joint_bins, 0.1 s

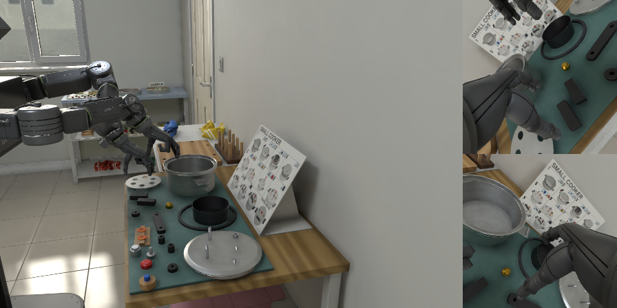R joints 93 28 -94 89 62 -66 58, 620 -59 200, 0 0 -100, 99 17 0, 81, tips 13 -11 103, 20 89 104, 6 90 105, -8 34 56, -18 33 50. L joints 103 20 -121 107 52 -62 100, 522 20 112, 0 1 -100, -100 7 0, 76, tips 13 5 104, 20 -84 105, 5 -84 105, -8 -33 56, -18 -33 50. Torso joints 715. Base. Camera 748 -1264 624, 8 94 -33, 100 -9 0

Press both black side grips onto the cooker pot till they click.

127 128 128 128 127 129 129 255 128 128 128 128 128 128 128 128 128 128 128 128 128 128 128 122 127 126 125 122 129 130 240 128 128 128 128 128 128 128 128 128 128 128 128 128 128 128 130 128 128 128
